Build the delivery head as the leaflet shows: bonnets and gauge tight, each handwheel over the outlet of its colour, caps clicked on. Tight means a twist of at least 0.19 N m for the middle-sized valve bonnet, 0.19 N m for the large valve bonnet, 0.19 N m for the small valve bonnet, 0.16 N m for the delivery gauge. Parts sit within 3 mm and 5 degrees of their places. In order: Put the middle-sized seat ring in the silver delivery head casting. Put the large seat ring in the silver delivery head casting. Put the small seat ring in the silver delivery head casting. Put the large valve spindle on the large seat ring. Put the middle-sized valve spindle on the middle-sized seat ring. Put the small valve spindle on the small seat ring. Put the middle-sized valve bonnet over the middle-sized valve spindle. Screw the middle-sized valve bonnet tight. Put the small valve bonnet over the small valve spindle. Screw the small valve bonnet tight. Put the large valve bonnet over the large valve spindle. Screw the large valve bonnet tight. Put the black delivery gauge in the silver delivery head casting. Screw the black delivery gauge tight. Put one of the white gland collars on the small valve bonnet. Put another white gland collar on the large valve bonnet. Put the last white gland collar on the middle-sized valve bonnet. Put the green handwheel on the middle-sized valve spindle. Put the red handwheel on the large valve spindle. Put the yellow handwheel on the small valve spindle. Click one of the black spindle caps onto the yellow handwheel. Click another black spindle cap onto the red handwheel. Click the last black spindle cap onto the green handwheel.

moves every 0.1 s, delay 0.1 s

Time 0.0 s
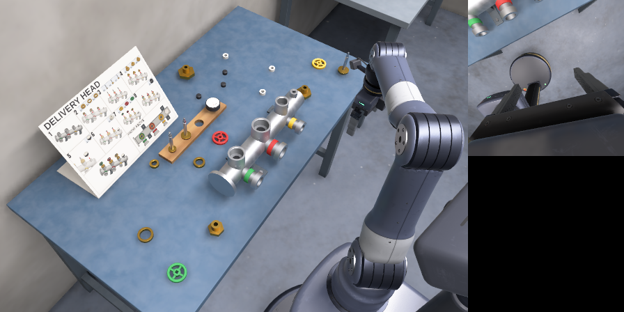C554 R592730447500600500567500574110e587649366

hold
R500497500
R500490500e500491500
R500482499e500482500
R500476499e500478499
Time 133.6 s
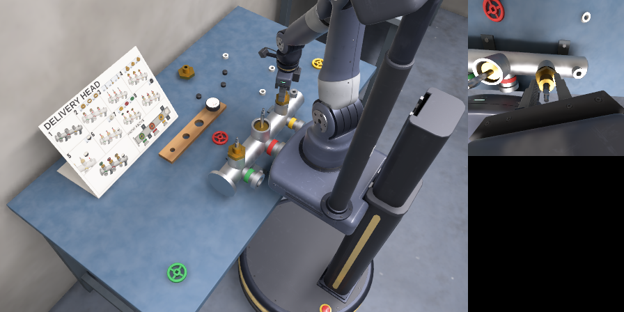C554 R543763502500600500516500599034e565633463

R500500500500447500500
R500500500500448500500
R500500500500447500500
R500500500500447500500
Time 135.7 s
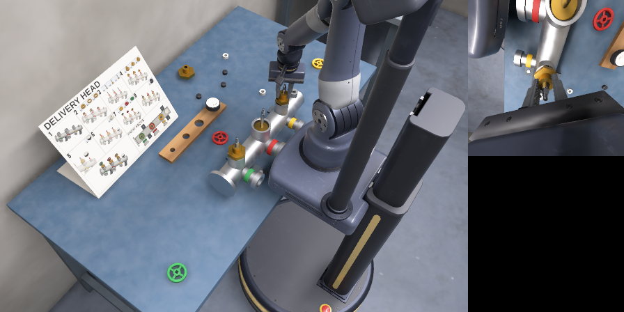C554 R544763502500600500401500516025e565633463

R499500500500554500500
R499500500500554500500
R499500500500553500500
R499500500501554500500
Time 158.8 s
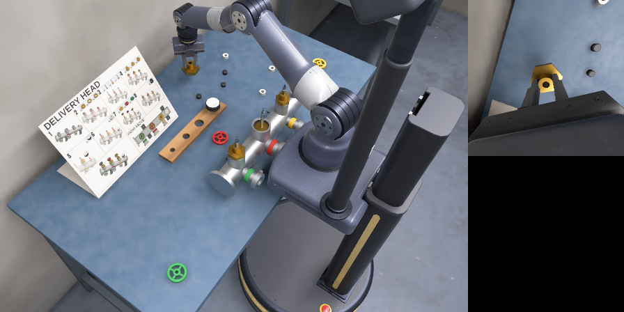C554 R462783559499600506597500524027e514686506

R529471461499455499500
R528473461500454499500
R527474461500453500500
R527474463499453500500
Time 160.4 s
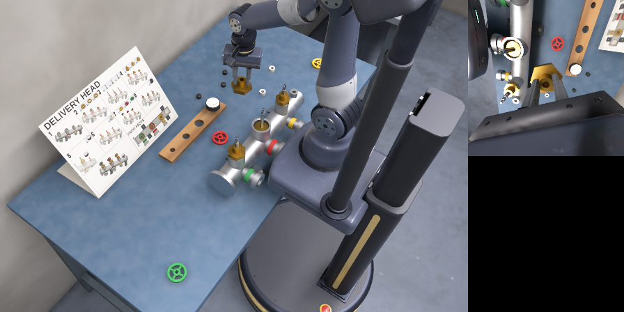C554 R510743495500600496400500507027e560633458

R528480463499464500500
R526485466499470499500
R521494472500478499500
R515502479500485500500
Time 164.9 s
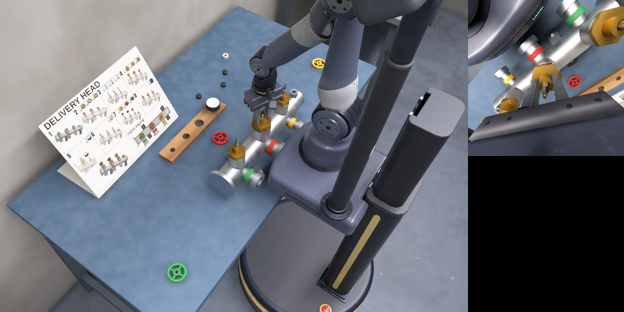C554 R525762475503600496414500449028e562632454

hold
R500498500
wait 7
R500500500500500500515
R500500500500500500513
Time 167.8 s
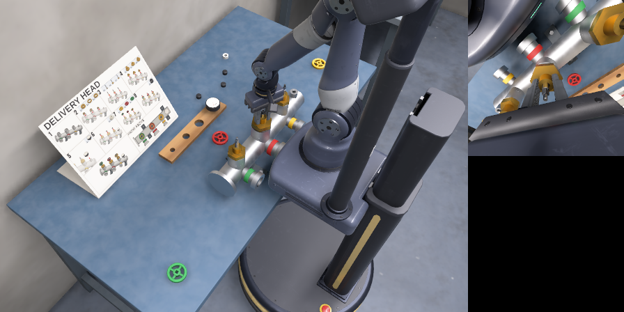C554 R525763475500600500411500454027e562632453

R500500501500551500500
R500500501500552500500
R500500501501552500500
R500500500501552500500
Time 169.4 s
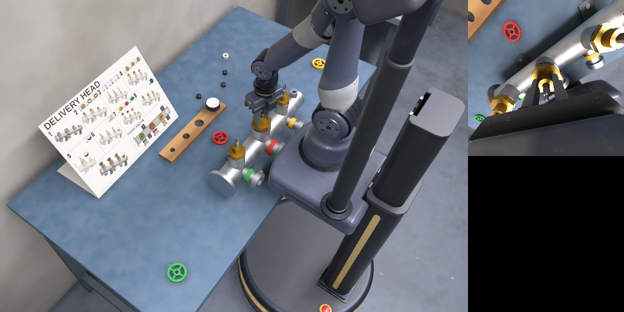C554 R524763475500600500591500541027e562632453

R500499499500551500500
R500499499500553500500
R500499499500553500500
R500499499500552500500
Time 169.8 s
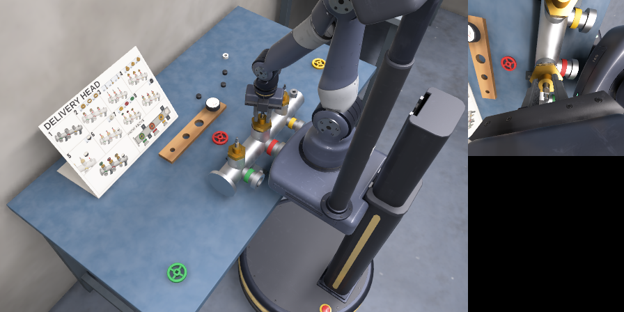C554 R525763475500600500597500474027e562632453

R500499499500552500500
R500499499500552500500
R500499500500553500500
R500499500500550500500
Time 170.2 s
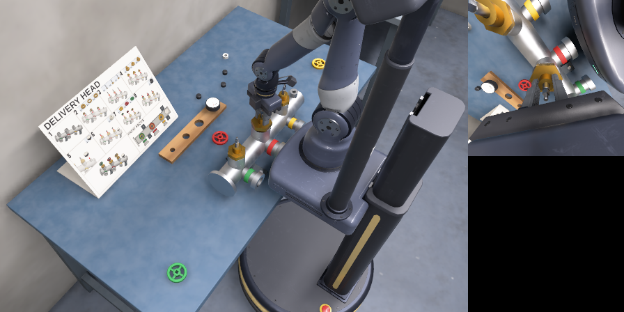C554 R525763475500600500541500409027e562632453

R500499500500542500500
R500499500500530500500
R500499500500516500500
hold
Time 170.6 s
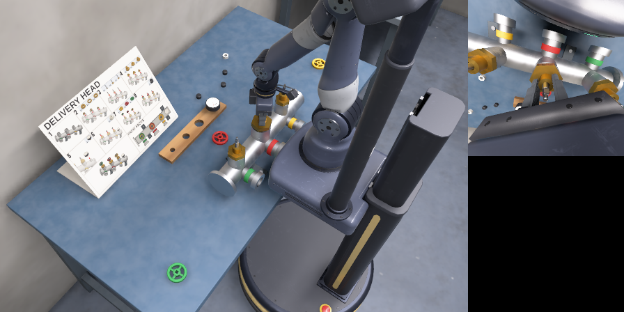C554 R525763475500600500491500400027e562632453

hold
hold
R500499500500500500514
R500499500500500500508
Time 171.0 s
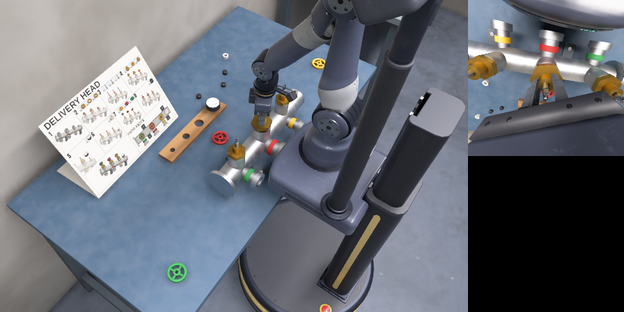C554 R525763475500600500485500401027e562632453

hold
R500500500
R500500500500496500500
R500500500500488500500
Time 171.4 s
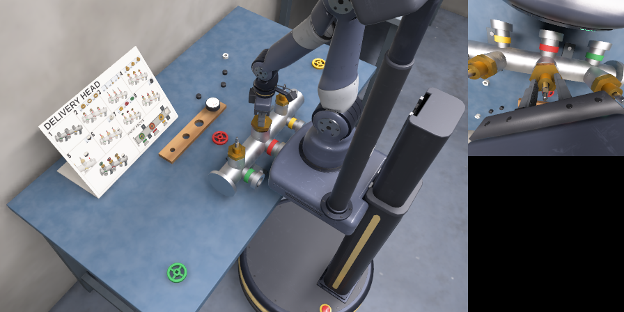C554 R524763475500600500486500401035e562632453

R501500500500476500500
R501500500500461500500
R501500501499452500500
R500500501499449500500
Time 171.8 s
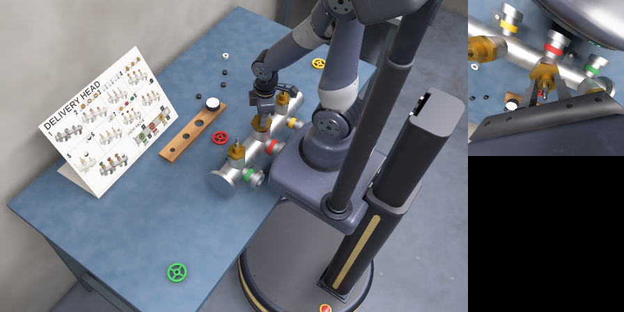C554 R524763475500600500521500402035e562632453

R500500500500449500500
R500499500500448500500
R501499500499449500500
R501500501499449500500
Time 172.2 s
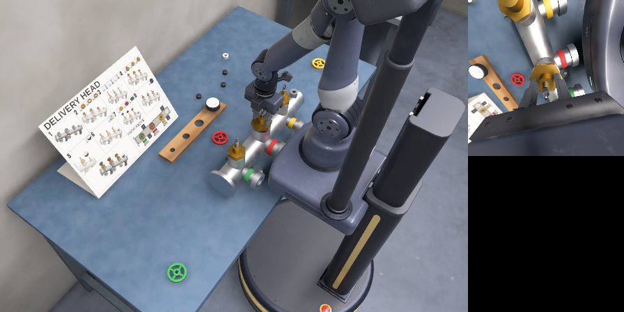C554 R524763475500600500584500446035e562632453

R501500500500449500500
R500500500500449500500
R500500500499448500500
R500500501499448500500
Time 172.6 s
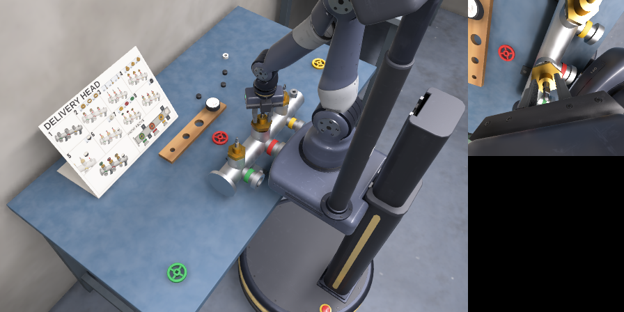C554 R524763475500600500598500520035e562632453

R501500501499448500500
R501500500500448500500
R500499500500448501500
R500499500499449500500
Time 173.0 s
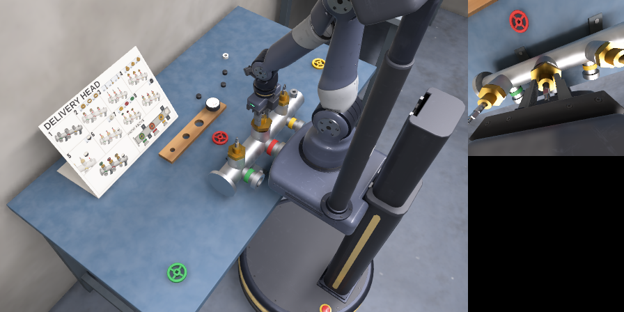C554 R524763475501600500555500583035e562632453

R501500500499448500500
R500500500500449500500
R500500501500449500500
R500500501500448500500
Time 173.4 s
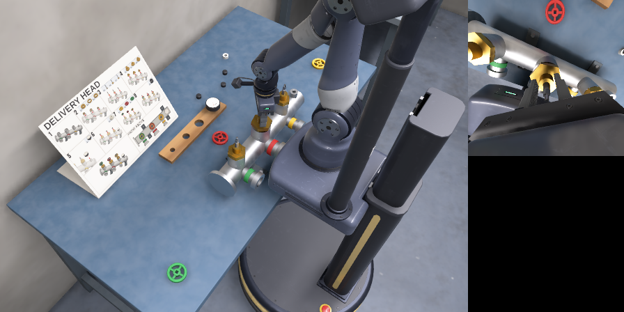C554 R524763475500600500481500598035e562632453

R501500500500448500500
R501499500499449500500
R501499500499449500500
R500500501500449501500
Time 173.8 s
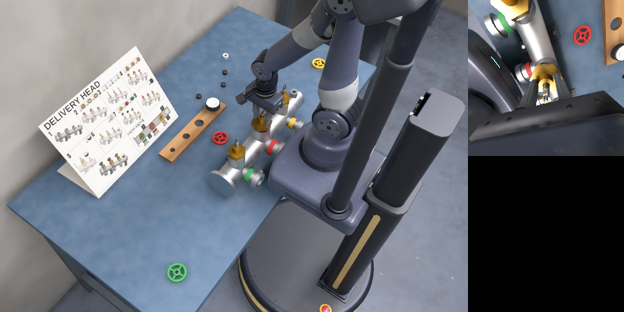C554 R524763475501600500417501556035e562632453

R500500500500454501500
R501500500500464500500
R501500500500477500500
R500500500500490500500
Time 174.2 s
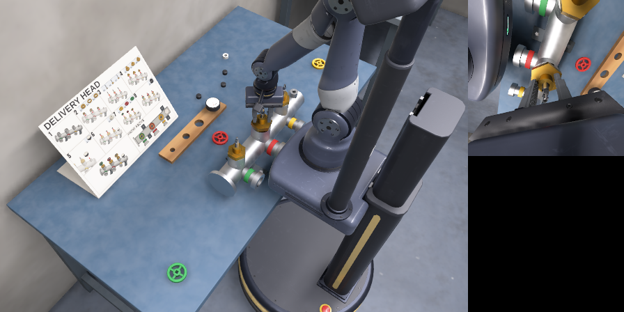C554 R524763475500600500400500492035e562632453

hold
hold
R501500501500501500465
hold
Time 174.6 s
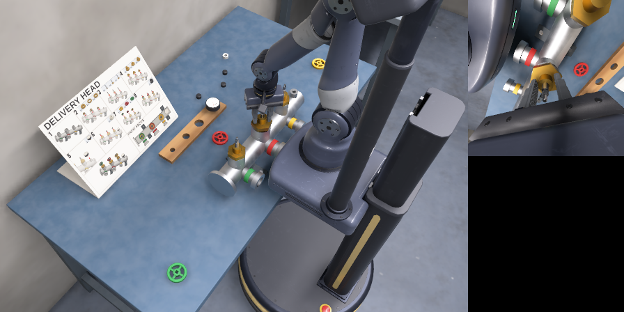C554 R524763475500600500401500483035e562632453

hold
hold
R500500500500504500500
R500500500500511500500
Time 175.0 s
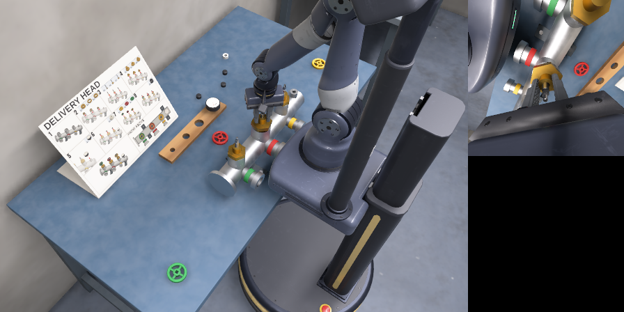C554 R525763475500600500401500484027e562632453

R500500500500524500500
R500500500500539500500
R500500500500548500500
R500500500500551499500
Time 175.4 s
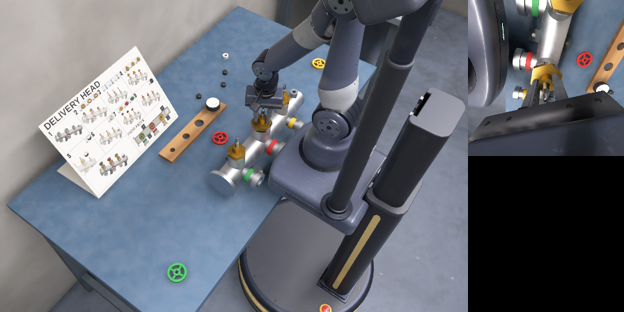C554 R524763475500600500402500520026e562632453

R500500500500553499500
R500500500500552499500
R500500500500551499500
R501500500500551499500
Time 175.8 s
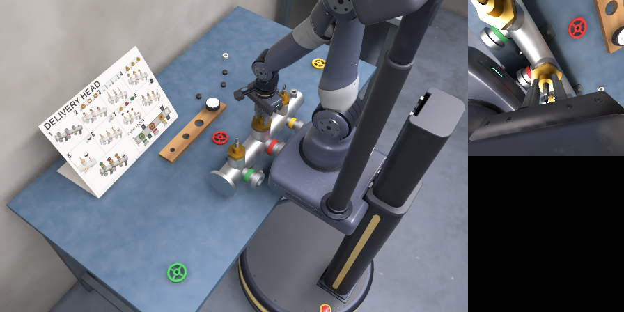C554 R524763475500600500452500588026e562632453

R501499500500552499500
R501499500500552499500
R501499500500552499500
R501499500500552499500
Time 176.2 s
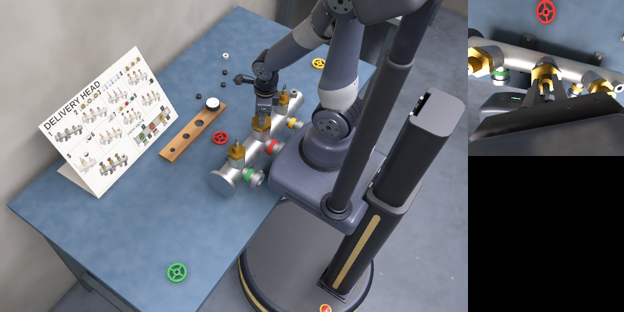C554 R524763475500600500518500598026e562632453

R501499499500552499500
R501499499500551499500
R500499499500551499500
R500499499500552499500
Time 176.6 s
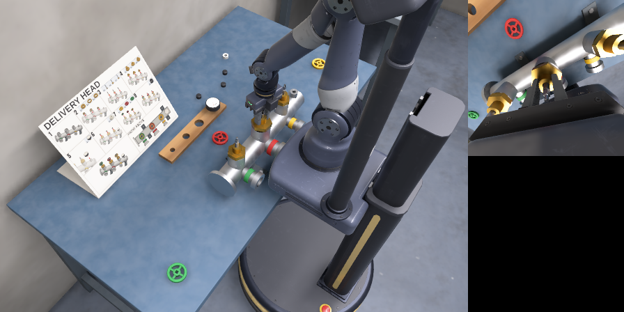C554 R524764475500600500582500557026e562632453

R500499499500551499500
R500499499500552499500
R500499499500552499500
R500499499500552499500
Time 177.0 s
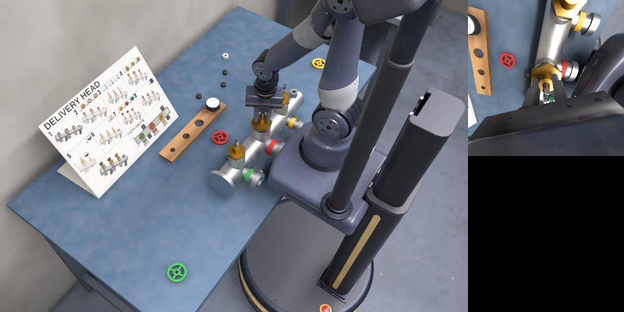C554 R525764475500600500598500483026e562632453

R500499499500552499500
R500499499500551499500
R500499499500552499500
R499499499500552499500
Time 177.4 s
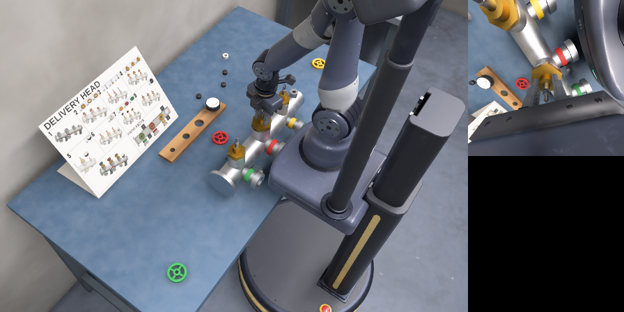C554 R525764475500600500558500419026e562632453

R499499499500547499500
R499499500500537499500
R499499500500523500500
R499499500500510500500
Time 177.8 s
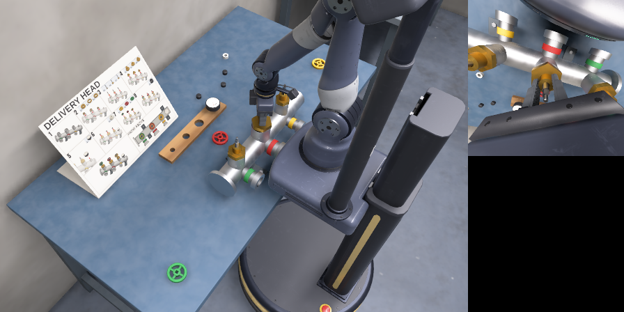C554 R525764475500600500494500400026e561632453

hold
hold
R500500500500500500500
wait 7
R500500500500500500515
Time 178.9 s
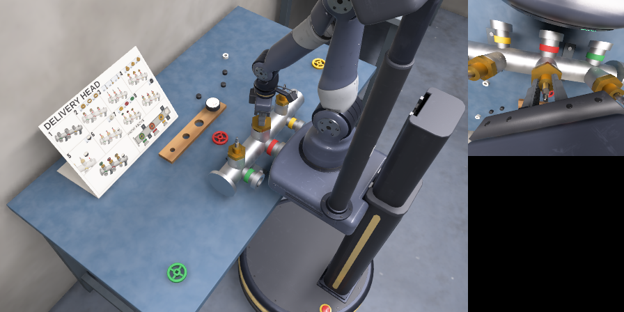C554 R525764475500600500485500401026e561632453

R500500500500500500509
hold
hold
hold
R501499500500495500500
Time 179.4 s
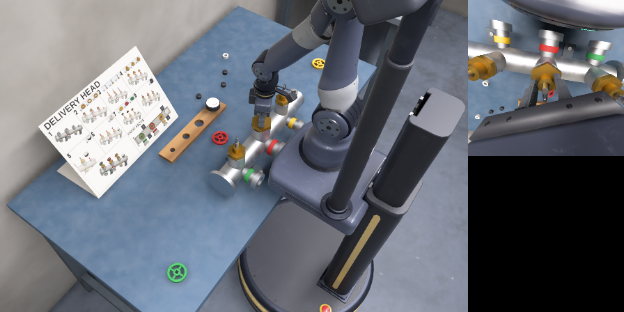C554 R525764475500600500485500401035e561632453

R500499500500487500500
R500499500500474500500
R500500501499459500500
R500500501499450500500
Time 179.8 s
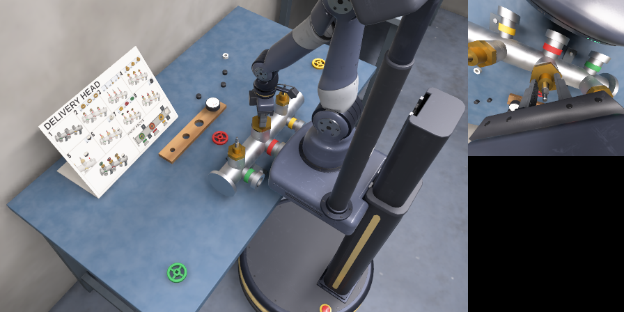C554 R524764475500600500514500401035e562632453

R500500500500448500500
R501500500500447500500
R501500500500447500500
R500499500499448500500
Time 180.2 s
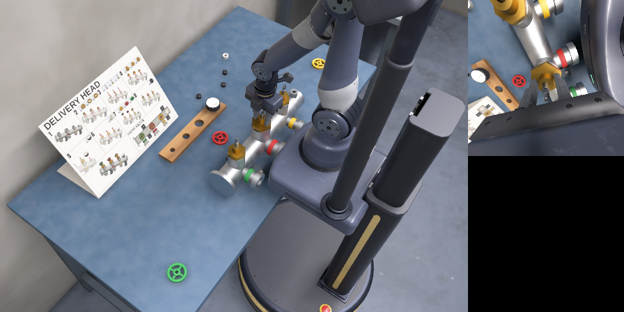C554 R524764475500600500580500440035e561632453

R500499500499447500500
R500500501500447500500
R501500500500447500500
R501500500499447500500
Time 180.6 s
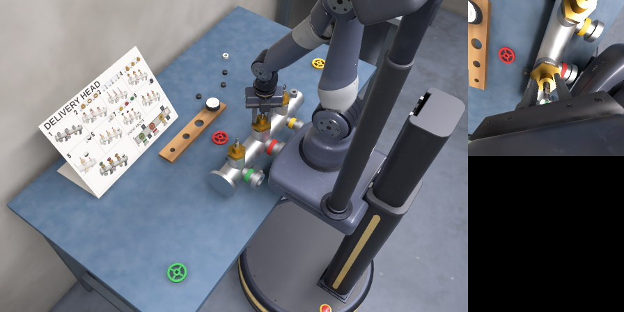C554 R524764475500600500599500515035e561632453

R501500500499448500500
R500500501500448500500
R500500500500447500500
R500500500499448500500
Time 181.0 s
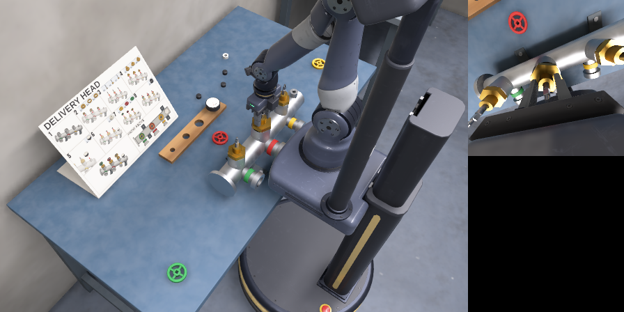C554 R524764475500600500558500581035e561632453

R501500500499447500500
R501499501500448500500
R500499501500448500500
R500500500499447500500
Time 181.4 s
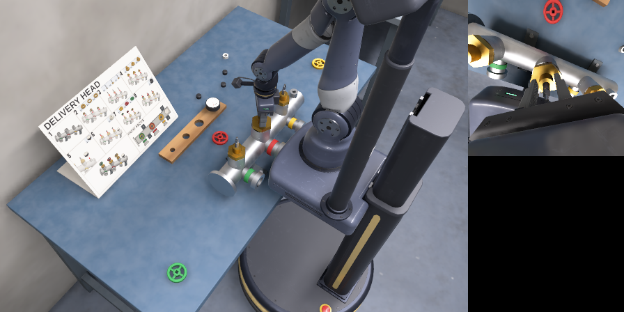C554 R524763475500600500483500599035e561632453

R501500500499448500500
R501500500500448501500
R500500500500448501500
R500500500500448500500
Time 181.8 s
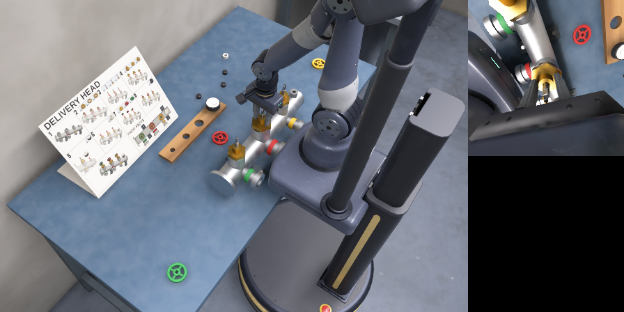C554 R524764475500600500418500558035e561632453

R500500501500447500500
R501499501500447500500
R501499500499447500500
R500500500499454500500
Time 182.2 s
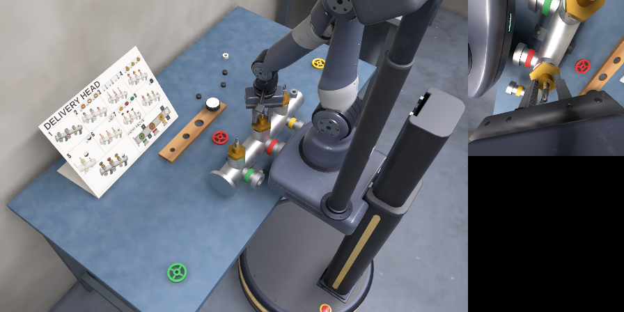C554 R524763475500600500402500482035e561632453

R500500501500465500500
R501500501500478500500
R501500500
hold
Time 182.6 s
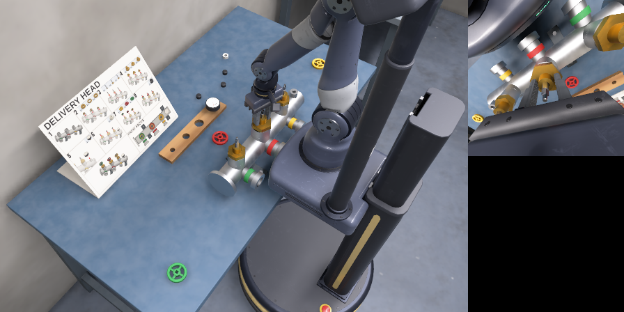C554 R524764475501600500420500441035e561632454

R500500500500500500465
hold
hold
hold
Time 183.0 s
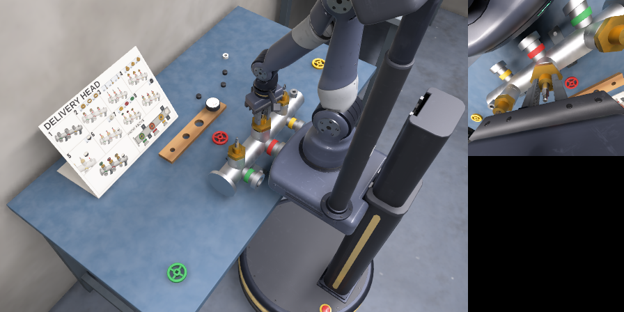C554 R525764475501600500420500440026e561632454

hold
R500499500500505500500
R500499500500513500500
R500499500500526500500
R500499500501541500500
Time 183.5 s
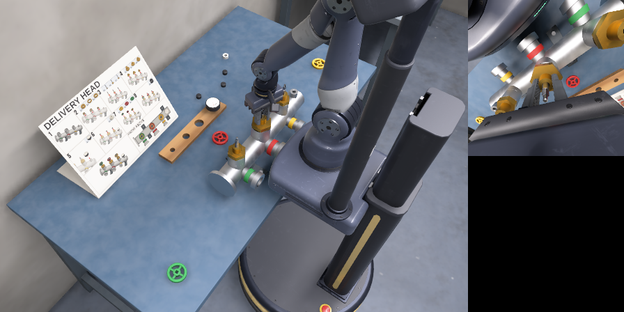C554 R525764475501600499415500448026e561632454

R500499500501550500500
R500499500501552500500
R500499500501552500500
R500499500501553499500
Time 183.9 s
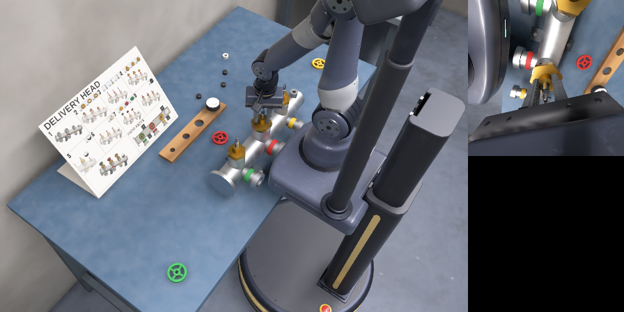C554 R524764475500600499401500514026e561632454

R500499500501553499500
R500499500501552499500
R500499500500552499500
R500499500500553499500
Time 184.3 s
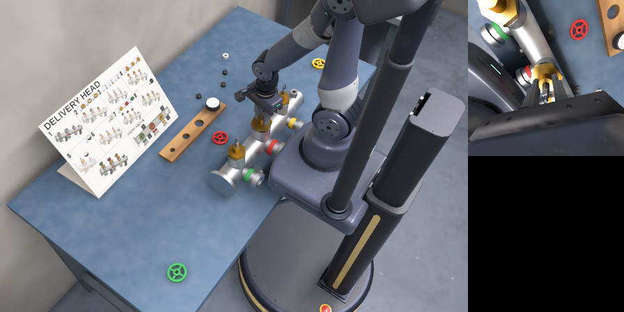C554 R524764475500600500440500580026e561632454

R500499500500553499500
R500499500500553499500
R500499500500552499500
R500499500500552499500
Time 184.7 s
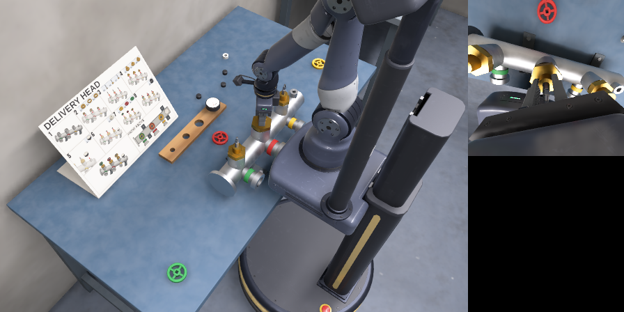C554 R524764475500600500516500599026e561632454

R500499500500553500500
R500499500500553500500
R500499500500553499500
R500499500500553499500
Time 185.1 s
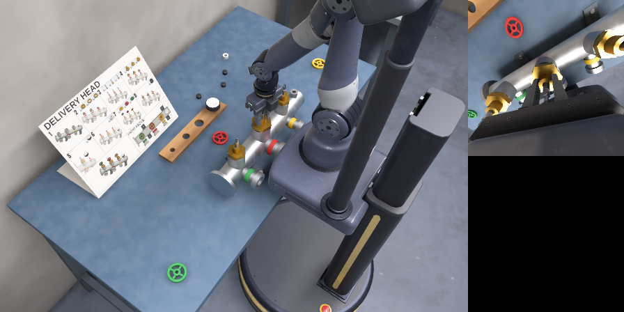C554 R524764475500600500581500558026e561632454

R500499500500553499500
R500499500500552499500
R500499500500552499500
R500499500500553499500
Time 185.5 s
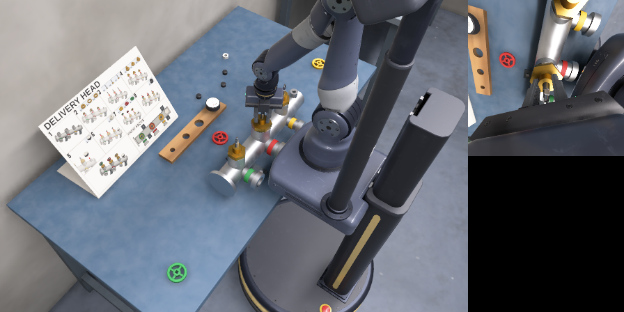C554 R525764475500600499596500474026e561632454

R500499500500553499500
R500499500500553499500
R500499500500553499500
R500499500500553499500
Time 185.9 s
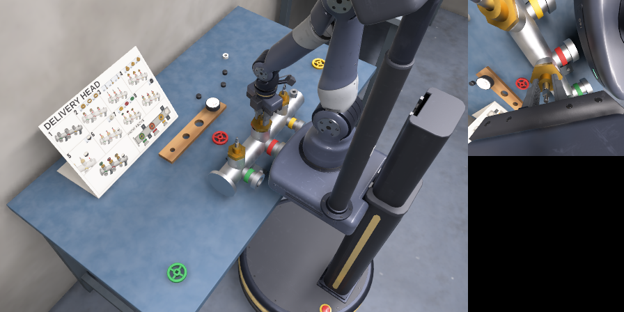C554 R525764475499600500549500413026e561632454

R500499500500546499500
R500499500500535499500
R500499500500522499500
R500499500500509499500
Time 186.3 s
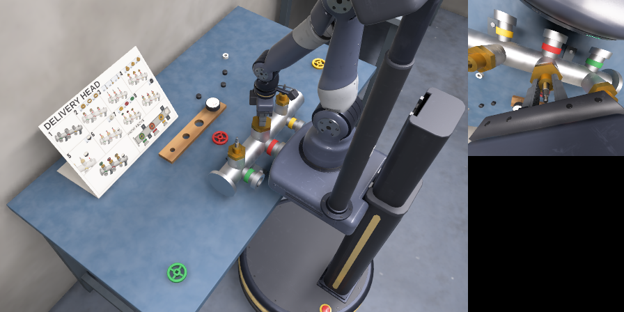C554 R525764475499600500493500400026e561632454

hold
hold
R500499500500499499515
R500499500500499499509
